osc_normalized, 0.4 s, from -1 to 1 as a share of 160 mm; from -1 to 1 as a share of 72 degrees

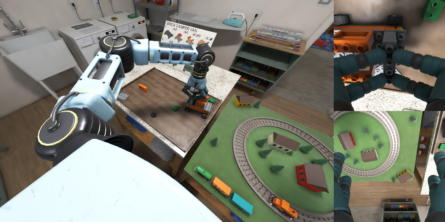R 545 -166 1301, 0 0 -100, 0 100 0, 112, tips 19 -66 131, 19 66 131, -19 66 131, -19 -66 131. L 526 212 978, 1 -1 -100, -23 97 -1, 5, tips 19 11 108, 19 -11 108, -19 -11 109, -19 11 109. Base. Head 40 53. Camera 111 49 1409, 46 39 -80, 64 -76 0

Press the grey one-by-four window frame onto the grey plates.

[-0.006, -0.005, -0.001, 0.000, 0.000, 0.000, -1.00, 0.000, 0.000, 0.000, 0.000, 0.000, 0.000, 0.000, 0.000, 0.000, 0.000, 0.000, 0.000, 0.011, -0.001, -0.048, 0.000, 0.000, 0.000, 1.00, 0.000, 0.000, 0.000, 0.000, 0.000, 0.000, 0.000, 0.000, 0.000, 0.000, 0.000, 0.000, 0.000, 0.000, 0.000, 0.000, 0.000]
